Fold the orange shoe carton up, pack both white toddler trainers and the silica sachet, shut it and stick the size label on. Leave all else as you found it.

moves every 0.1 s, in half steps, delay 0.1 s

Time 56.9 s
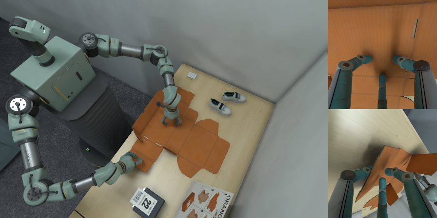C562 R450768312530583546546445570023t500472647i512507647m486508647e366708266 L500774373497600494503506600055t500536646i531482647m469482647e483707444

Ri495497500m504497500
Ri495497500m505498500
Ri495497500m505498500
Rm505498500
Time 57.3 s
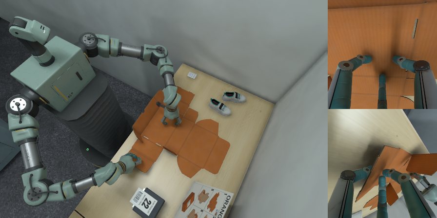C562 R450768312530583546546445570015t500472647i507504647m490505647e366708266 L500774373497600494503506600055t500536646i531482647m469482647e483707444

Rm505497500
Rt500508498i490495494m509495495
Rt500504500i498500499m504498499
Rt500505500
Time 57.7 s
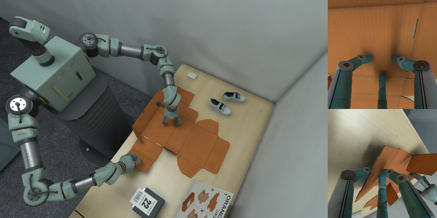C562 R450768312530583546546445570011t500474647i506502648m493503648e365708266 L500774373497600494503506600055t500536646i531482647m469482647e483707444

Rt500499500i497501499m503500499
Rt500509496i484493490m515493490
Rt500518491i473487480m525487480
Rt500524488i467484472m531484473
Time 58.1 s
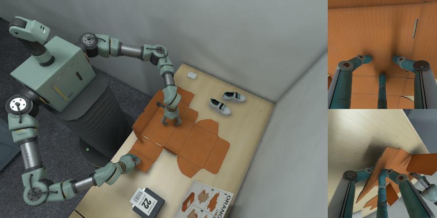C562 R450768312530583546546445570007t500478646i506501647m494502647e365708266 L500774373497600494503506600055t500536646i531482647m469482647e483707444

Rt500521489
R500498500497498503500t500519490
R507492511486494508500e538476507
R516486527475490516500e573454516
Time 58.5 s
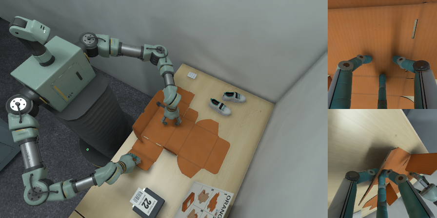C562 R451768313530583546546445570001t500484644i505501647m495501646e367707266 L500774373497600494503506600055t500535646i531482647m469482647e483707444

R525480543462490522500e602436529
R530482551454494528500e625432548
R534492557446496531500
R534502559443498533500
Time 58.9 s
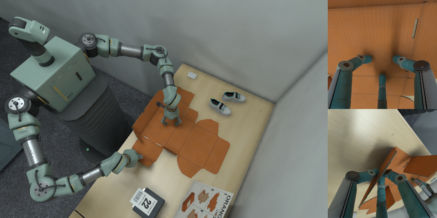C562 R453764318517594530548466581000t500485643i504499647m495499646e384696272 L500774372497600494504506600056t500536646i531482647m469482647e483707444

R531512554449500530500
R526516546457500525500t500515492
R513496524476500513500
R501468503497500501500
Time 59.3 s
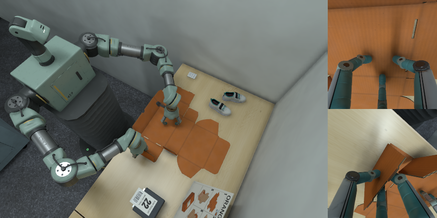C562 R458765326501600502550497586000t500487642i504499647m495499646e403688286 L500774373497600494503506600055t500535646i531482647m469482647e483707444

R496442492511500493500t500514493
R497428497516500491500
R505428510
R515428524
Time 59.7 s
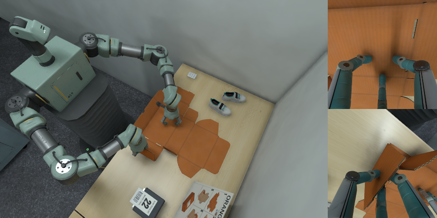C562 R458758326503600506550494586000t500487642i504499647m495499646e400684283 L500774373497600494503506600055t500535646i531482647m469482647e483707444

R525432543497500501500
R532436558494500504500
R542446573489500507500
R548458584486500508500
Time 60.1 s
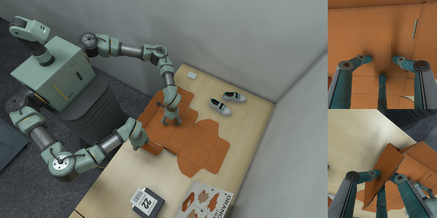C562 R461747331504600507550492586000t500487642i504499647m495499646e403677286 L500774373497600494503506600055t500535646i531482647m469482647e483707444

R553474594487500506500
R554490596
R551506593495500502500
R543518580
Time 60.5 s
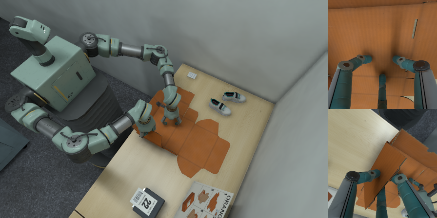C562 R471742347500600499551501586000t500487642i504499647m495499646e418671307 L500774373497600494503506600055t500535646i531482647m469482647e483707444

R517510534
R489498483i469486473m530486475
R468490448505500498500t500511496i477491482m522491483
R459488432508500496500t500502501i496501494m505501495 Lt500506503
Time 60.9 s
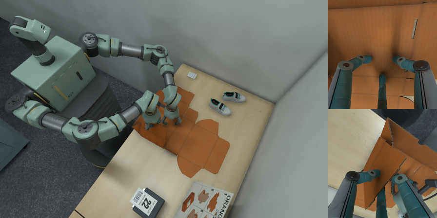C562 R474742352499600498551503586000t500487642i504499647m495499646e419671309 L500774373497600494503506600055t500535646i531482647m469482647e483707444

R459484432t500492504i514511499m487511500
R464474440t500496504i511509500m490509500
R475440459t500487504i517512501m484510502 Lt500506502
R485414477t500491501i512508501m489507501
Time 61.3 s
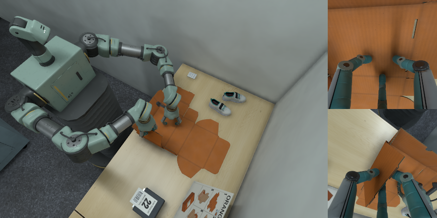C562 R468740343500600501551499586014t500482646i512506645m488507645e413670300 L500774373497600494503506600055t500535647i531482647m469482647e483707444

R493426491t500493500i508505501
hold
Ri501500500
R501496498
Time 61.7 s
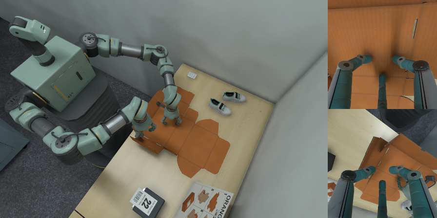C562 R466729340500600501551499586037t500473647i523514647m477513646e410662297 L500774373497600494503506600055t500535647i531482647m469482647e483707444

hold
hold
R502504524500518500500t500492500i507504500m493504500 L505482510t500500501i498502499m502501499
R507514550500534500500t500483500i515508500m485508500 L517448519495502502500t500493498i490506497m510506497
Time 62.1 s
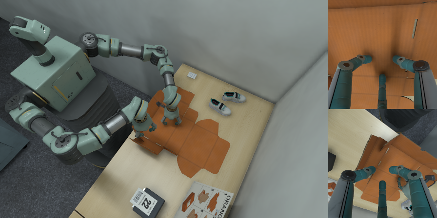C562 R466729340500600501551499586037t500473647i523513646m477513646e410662298 L500774373497600494503506600055t500535647i531482647m469482647e483707444

R521540571500534500500t500476500i521512500m479512500 L542420537496504501500t500483495i479512492m521512492
R530564581t500480500i519511500m481511500 L562410550496508499500t500474490i471517486m529517486
R535588579m488507500 L576416560498510499500t500501501i504498502m496498502
R534602570 L582430560494512500500t500510504i513493506m487493506
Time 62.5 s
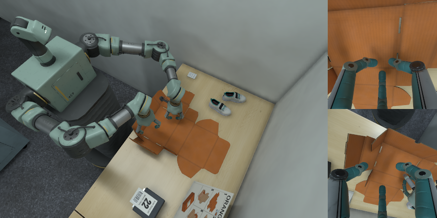C562 R470734349500600501564499577079t500451647i541523647m459524647e415664305 L506765377496600493505508600018t500520643i513492640m487492640e484701448

R524614545 L590472552474514501500
R511624523 L594520545452516504500
R502626507 L594554541438516505500
R497622501 L593564538435516504500
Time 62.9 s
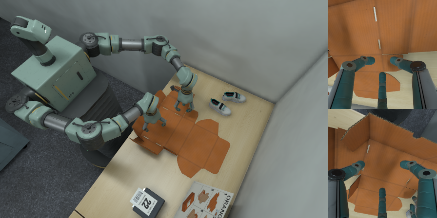C562 R475756359500600501565500576091t500447647i547527647m454527647e422682315 L523760387493597476514525596043t500530646i525485646m474485646e482703457

R496592501 L568550529449512500500
R494552500 L539530516468506499500
L511510504486502497500
hold
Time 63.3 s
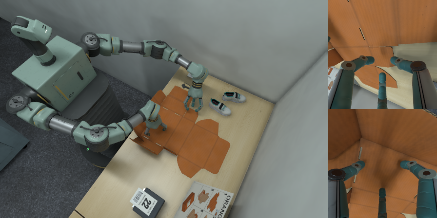C562 R475770359500600501565500576091t500447647i547527647m454527647e422690316 L534767390488587453519549585044t500530647i526485646m474485646e481710457

R496498499
hold
R498504499
R497524501
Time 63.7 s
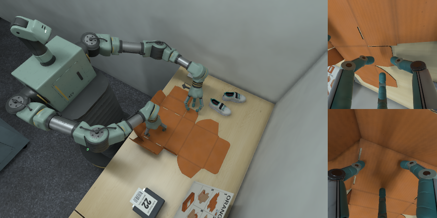C562 R475771359500600501565499576091t500447647i547527647m454527647e422691316 L534768391489586451520550584044t500530647i526485646m474485646e480711457

R497540503 L496502499
R497534503 L494514498
R497518501 L493524495
L491522490
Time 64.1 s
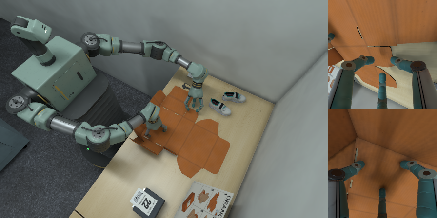C562 R475775359500600501565499576091t500446647i547527646m454526646e422693317 L534769390489586451519550584044t500530647i526485646m474485646e480711457

L490512486
L488502481
Rm499501501 L487498483
Rm499502501 L488494485
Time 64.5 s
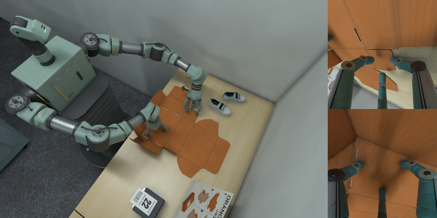C562 R475775359500600501565499576091t500446647i547526646m454526646e422694317 L533771389490587451520550584045t500532647i526485646m474485646e480713456

Rt500501500 L490490488
L491484490t500496499
Ri499502501m499503501 L491474490t500494499
Rt500502500 L491464490t500492498
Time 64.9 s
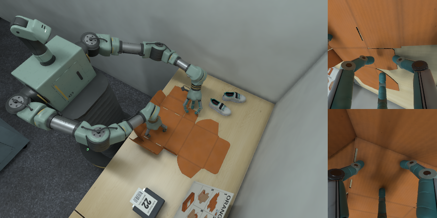C562 R475775359501600501565499576092t500445647i547526646m454526646e422694317 L532770388490587452520549585047t500535648i526485646m474485646e480712456

L488458485t500491498
Ri499503501m498504501 L484452479t500490498
R496512499499500502500t500502500 L481450472t500490498
L474450461t500489497
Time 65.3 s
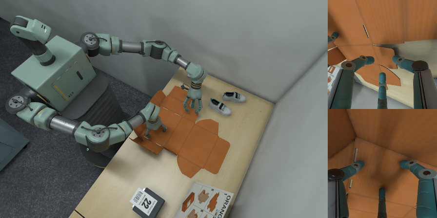C562 R475775359501600501565499576091t500445646i547526646m454526646e422694317 L531763387490587452520549585047t500534647i526485646m474485646e481709458

Rt500502500i499503501 L474454461
Rm498504501 L490466486t500490498
L510494519497500503500
Rm498504501 L529546549493500502500t500499500e497514503
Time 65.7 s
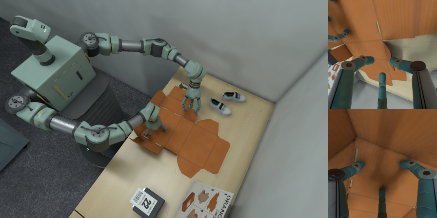C562 R475775359501600501565499576091t500447646i547527647m454526647e422694317 L529757383490587452520549585041t500526645i526485646m474485646e482706457

L532582558490500503500t500505501e491532497
L521574542t500507502
Rt500500501m497504501
L501510504
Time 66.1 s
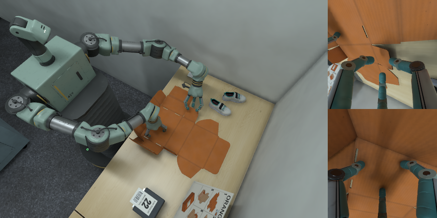C562 R475775359501600501565499576091t500447646i547526647m454526647e422694317 L534767391488584448519554582043t500528646i526485646m474485646e480711457

hold
Rt500499500i499503501
R496514501
Rm496505500
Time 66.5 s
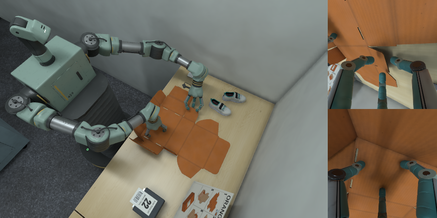C562 R475775359501600501565499576090t500447647i547527647m454526647e422694317 L534768391488584448519553582044t500530647i526485646m474485646e480711458

L496500494
Rt500499500 L488512481496500501500
Rt500498500 L478514466493500502500
Rm496505500 L476492459496500501500
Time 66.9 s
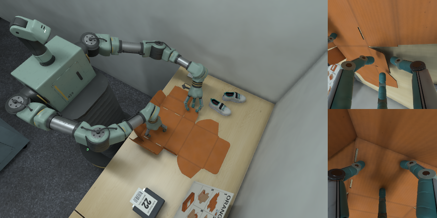C562 R475775359501600501565499576091t500447647i547527647m454527647e422694317 L533769389488584446519555581044t500530647i526485646m474485646e480712457

L475460459503500499500
Ri499504500 L472438454507500498500
L467438445510500497500
L460450434511500498500
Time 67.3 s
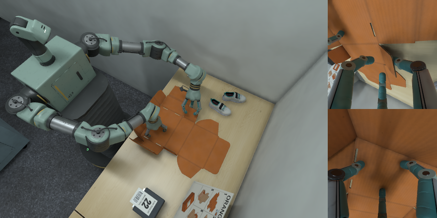C562 R475775359500600501565499576091t500447647i546527647m453527646e422694317 L528762381489585448519553583044t500531647i526485646m474485646e481709457

Rt500498500 L455468426516500497500
L453486423518500496500
L455504424518500496500t500499499
L460522434517500495500
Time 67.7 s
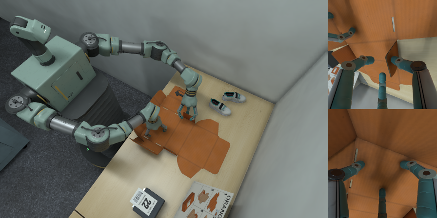C562 R475775359500600501565499576092t500446647i546527646m453527646e422694317 L522759371490589456520545587045t500531647i526485646m474485646e482707452

Rm497505501 L467534443516500497500t500498499
L472542454514500497500
L479546465514500497500
Rm498505501 L485546476t500498500
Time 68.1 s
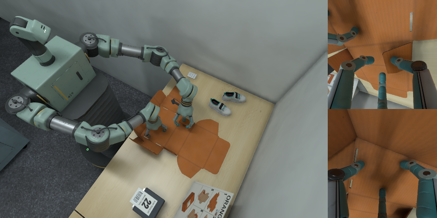C562 R475775359501600501565499576092t500446646i546527646m453527646e422694317 L517765362492593464521537591044t500530646i526485646m474485646e483708443

L491528488507500498500
L502486505502500501500
Ri500504501 L514444526497500501500
L525422549493500502500t500501500
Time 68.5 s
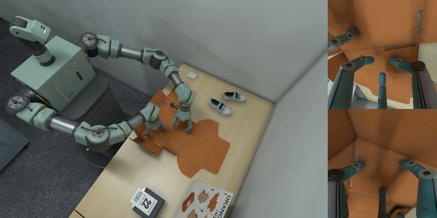C562 R475775359501600501565499576092t500446646i546527646m453527647e422694317 L516768360493594467521533592043t500529646i526485646m474485646e482710439

L528422563491500501500
L531428573489500502500
L528436568489500502500t500501500
L520458545
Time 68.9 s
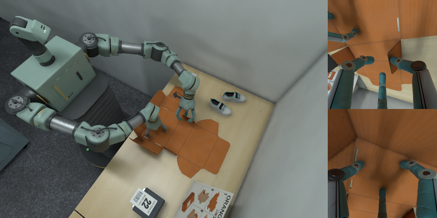C562 R475775359501600501565499576092t500446647i547527647m453527647e422694317 L521755371492592462521539590044t500530646i526485646m474485646e484704448

L509476522
Rm498504500 L502492505
hold
hold
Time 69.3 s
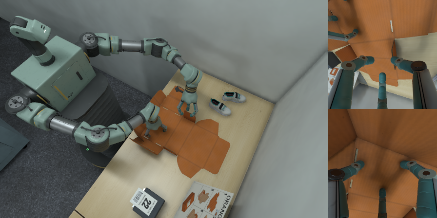C562 R475775359501600501565499576092t500446647i547527647m453527647e422694317 L523751375491591460521541589044t500530646i526485646m474485646e483702453

hold
L459498530504484506500t500503500i503498500m497498500
L420498560511468510500t500507500i507496500m493496500
Rt500499501 L390500586514456514500m494496500
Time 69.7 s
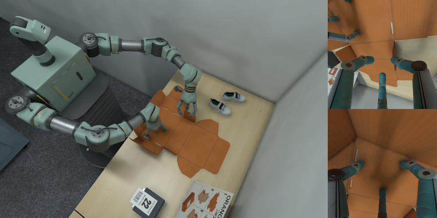C562 R475775359500600501565499576092t500446646i547527647m453527646e422694317 L518751379492592462513539591049t500533646i528484646m472484646e482701459

L379500592515452516500
Rm498504501 L377502593515450518500
L377500593517450519500
L377500593517450519500
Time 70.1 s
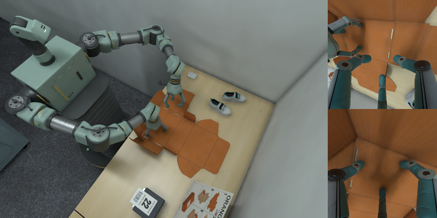C562 R475775359500600501565499576092t500446647i546527647m453528646e422694317 L499751395494594468483531594059t500537646i533481646m468481646e477697479

Ri500505500m499503501 L378500594517452519500
L378500594517452519500
Rt500500499 L385500588517454519500
L418500562512466513500
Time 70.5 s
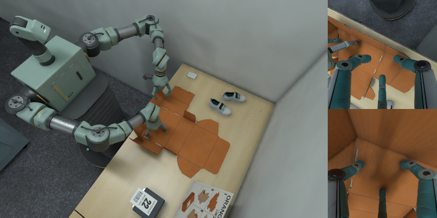C562 R475775359500600500565499576093t500446647i546528647m453528647e422694317 L481752409494596474459521588059t500537646i533481646m468481646e471694491

L454500532
Ri500504501
hold
Ri501503501m499502501
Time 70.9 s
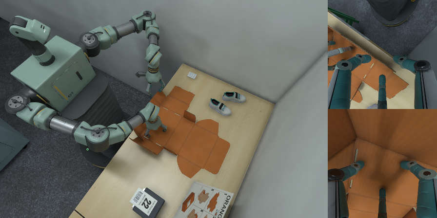C562 R475775359501600501565499576093t500446646i547528646m453528647e422694317 L473752415492597477448516584059t500537646i533481646m468481646e467691497

hold
Rt500501501 L508512495
L523538485
L536560477500502500500
Rm499502500 L541568475501506498500
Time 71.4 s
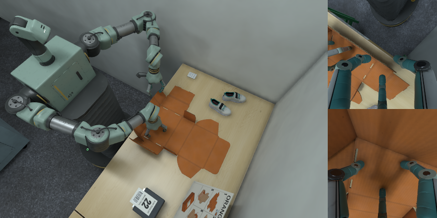C562 R475775359501600501565499576092t500446647i547527647m453527647e422694317 L475756413492597477448516584059t500537646i533481646m468481646e468694495

L536556477498524493500
Rt500501500 L526536482495556485500
L518516481492582480500e512512479
L516502478492598476500
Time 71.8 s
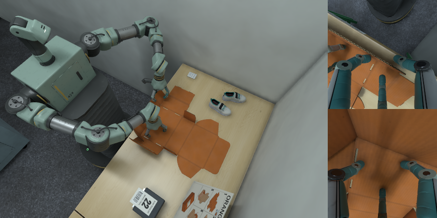C562 R475775359500600501565499576092t500446647i547527647m453527646e422694317 L481764410492597477460518590059t500537646i533481646m468481646e470698491

L514496473492600476500
L512494473492596476500
Rm499501501 L507474469480576484500
Ri501502501 L498442463457544501500i501502500
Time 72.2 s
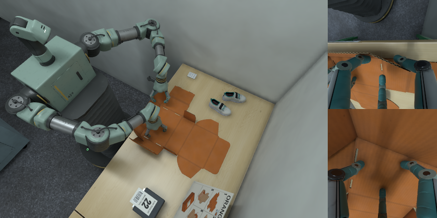C562 R475775359500600501565499576092t500446647i547528647m453528646e422694317 L483764406492597477516524596059t500538646i532480646m468481646e472699487

L492424457448522513500
L485432454454516515500t500499500
Ri501502500 L474454454471526511500t500497500
Rt500502499m500501500 L465474455485540507500
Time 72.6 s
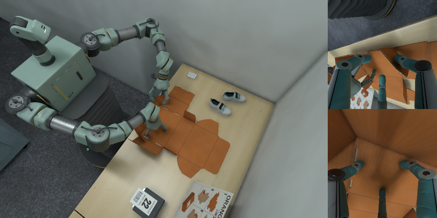C562 R475775359501600501565499576092t500446647i547527647m453527647e422694317 L482755399483589457534546582061t500540647i533482646m468481646e470699491

Ri501503500 L455488460494550504500
L449498464497556503500t500495499
Rt500501500 L446508474499556502500
L447514483500554500500
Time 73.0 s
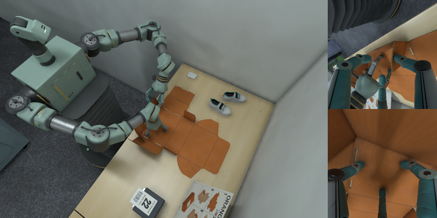C562 R475775359501600501565499576092t500447646i547527646m453527646e422694317 L476752392469585458552553567060t500539647i533482646m468481646e473701485

L452518491500550500500
Rt500501501m500501501 L456518497500544500500t500498500
Ri500502501 L463516502500536500500
L471512502500528500500t500499500
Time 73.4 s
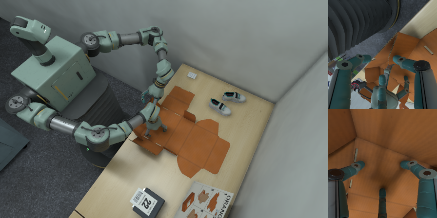C562 R475775359501600501565499576092t500447646i547527646m453527646e422694317 L467755391457585469569553549058t500536646i533482646m468481646e476704477

L495502502500504500500
Rt500500501 L528484500500470500500t500501500
Rm500501501 L558472504500438500500
L574470514500420500500
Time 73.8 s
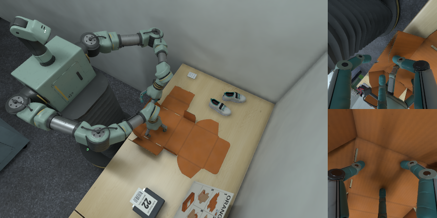C562 R475775359500600501565499576092t500447647i547527646m453527646e422694317 L466756391456585471572553545057t500535646i533482646m468481646e476704477

Rt500499500 L573456529500420500500t500501500
L563430538503428499500t500501500
L547424534503446499500
Rm499501501 L525444520t500501500
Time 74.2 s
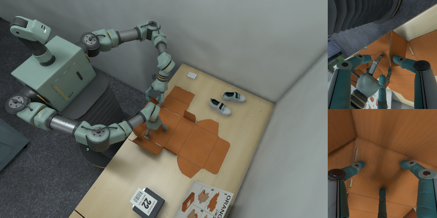C562 R475775359500600501565499576092t500447647i547527647m453527647e422694317 L479747395475585454542552574059t500537646i533482646m468481646e471696490

L510474508
Ri500502501
hold
Rt500499499 L498498499
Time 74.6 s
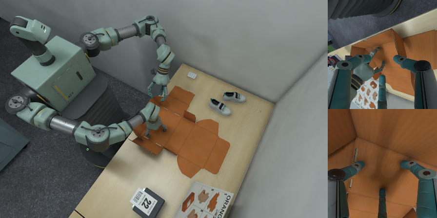C562 R475775359501600501565499576092t500447647i547527647m453527647e422694317 L482742397479586453535552578059t500538646i533482646m468481646e471695491

hold
L508500503501498498500t500495500i496502500m504502500
Rm500501501 L546508515501494498500
Rt500500501 L588518528501488498500m504503500
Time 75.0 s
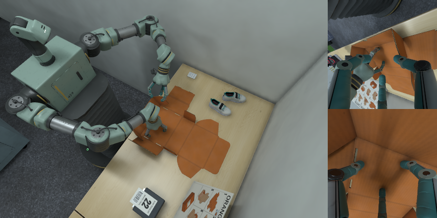C562 R475775359501600501565498576092t500446646i547527647m453527647e422694317 L482742397479586453535552578058t500537646i532482646m468481646e471695491

L617526536502484501500t500496500i496502500m504503500
L629528538502482501500i496502499m503502499
L631528539502480501500t500491497i488506496m511507496
Rt500501500 L631526539501480498500t500498500i497501500m503502500
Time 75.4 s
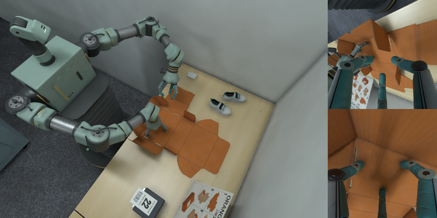C562 R475775359501600501565499576092t500446647i547527647m453527647e422694317 L502746403483586452528551581045t500531646i527485646m473485646e472697489

L630526541501480498500t500493498i492504498m509505498
L620530544501482498500t500504502i505497503m495497503
Rm500501500 L590546556503486499500i504498502m496497502
Ri500503500 L551564570503490499500
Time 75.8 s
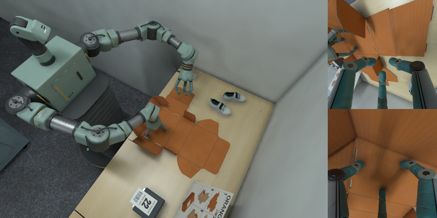C562 R475775359501600501565499576092t500446647i547527647m453527647e422694317 L524752410488586450519551584036t500527646i522487645m478488646e475699482

L516582585m497498500e481520523
Rt500501500 L494584585
L490560562501498498500
Rm500501501
